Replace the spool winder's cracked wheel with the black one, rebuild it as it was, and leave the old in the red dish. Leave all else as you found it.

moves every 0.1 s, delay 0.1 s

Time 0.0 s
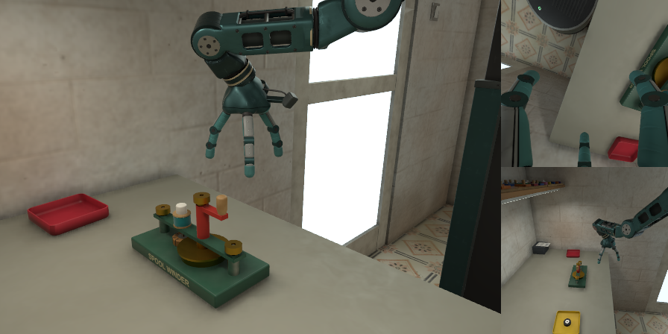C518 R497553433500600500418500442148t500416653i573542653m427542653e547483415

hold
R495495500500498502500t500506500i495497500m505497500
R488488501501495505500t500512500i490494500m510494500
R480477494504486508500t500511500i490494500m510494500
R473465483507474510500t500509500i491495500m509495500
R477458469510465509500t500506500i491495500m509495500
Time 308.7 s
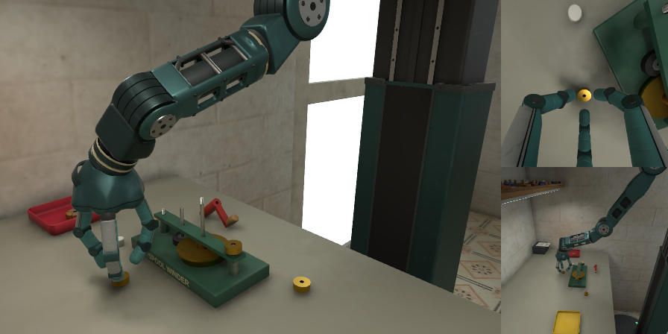C518 R451577371500600500596500473034t500475652i522513652m478513653e513485399

R500512500
R501507500
hold
R500500500
Rt500502500i498499500m503499500
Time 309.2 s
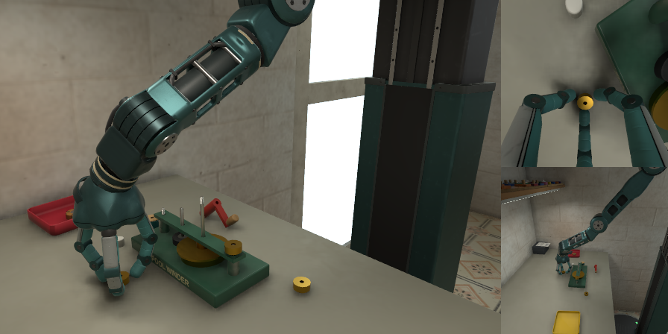C518 R451581371500600500596500473034t500475652i522513652m478513653e509482396

Rt500507500i493496500m507496500
Rt500501500i499499499m502499499
Rt500504499i494497498m506496498
Rt500507497i490494495m510494495
Rt500509497i489494495m511494495
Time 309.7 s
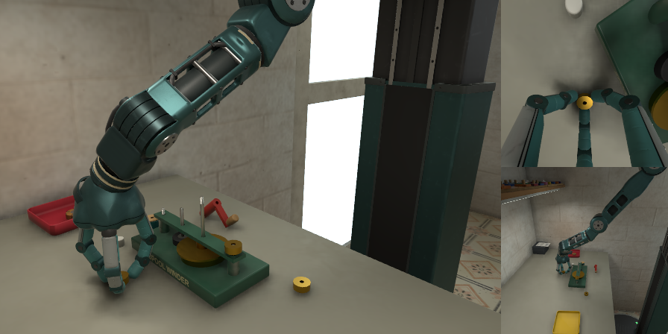C518 R451581371500600500596500473022t500480651i517510651m484509651e509482396

hold
Ri491495496
hold
hold
R500493501
R501485503500499500500
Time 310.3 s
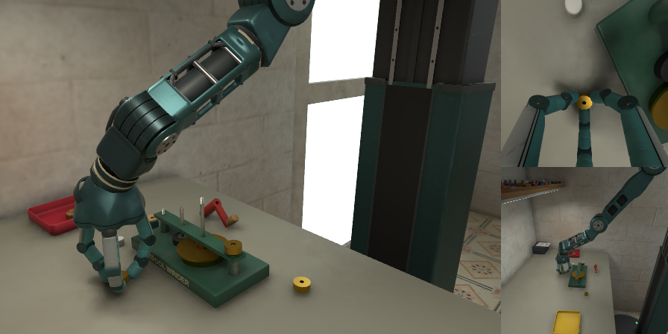C518 R451580371500600500596500473020t500481652i516509651m485509651e510483397

R503477510500496500500
R506473518500493500500
R510470528500490500500
R512469536500487500500
R513470542500484500500
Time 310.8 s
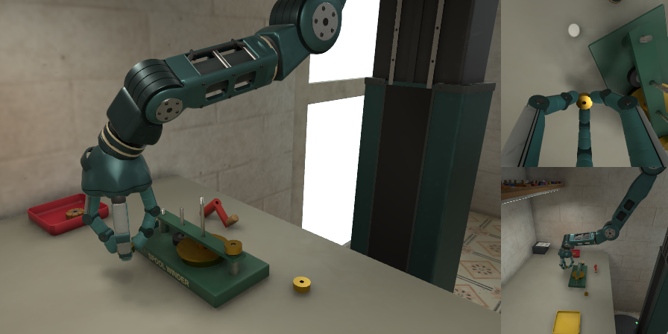C518 R454568379500600500599500484020t500481652i516509651m485509651e527494412

R513473544500483500500
R512481542500484500500
R511490536500486500500
R507502525500490500500
R503509513
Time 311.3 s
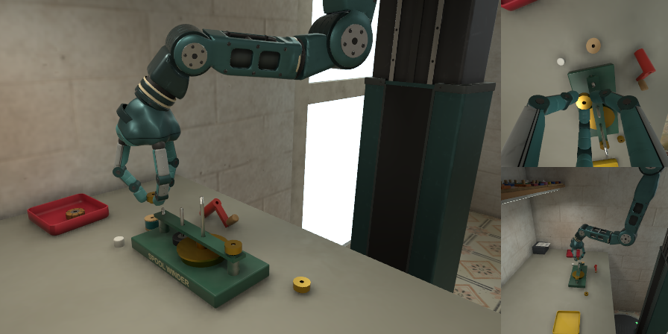C518 R461559401500600500599500511020t500481652i516509651m485509651e541498423

R501509505501498500500
hold
hold
hold
hold
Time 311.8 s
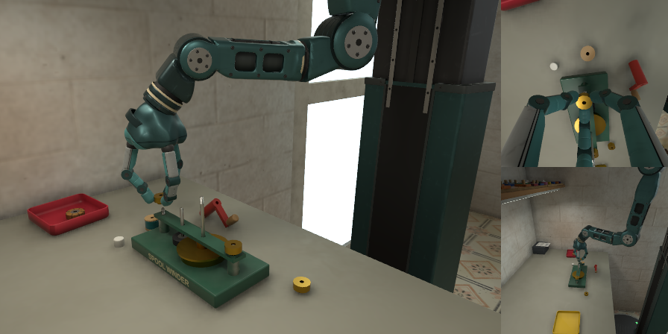C518 R461561402500600500599500513020t500481652i516509651m485509651e541498424

R500502500
R500505500
R500507500
R500507500
R500508501
